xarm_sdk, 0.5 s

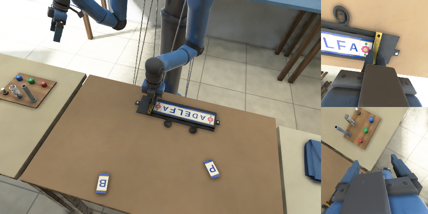R 435 -311 215, 46 -13 -88, -41 -91 -8, 94. L 322 219 43, 0 0 -100, 43 -90 0, 13. Base. Camera 814 622 843, -49 -35 -80, -64 76 6
right.set_servo_cartesian([435.5, -310.8, 215.3, -174.6, -28.0, -26.7])
right.set_gripper_position(850)
left.set_servo_cartesian([322.4, 218.9, 43.4, 179.9, -0.1, 25.2])
left.set_gripper_position(120)
base.move(0.0, 0.0, 0.0)

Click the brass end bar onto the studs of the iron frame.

right.set_servo_cartesian([435.6, -310.7, 215.3, -174.6, -28.0, -26.7])
left.set_servo_cartesian([316.8, 216.7, 38.8, 179.9, 0.0, 25.7])
left.set_gripper_position(58)
base.move(0.1, -0.2, 0.0)
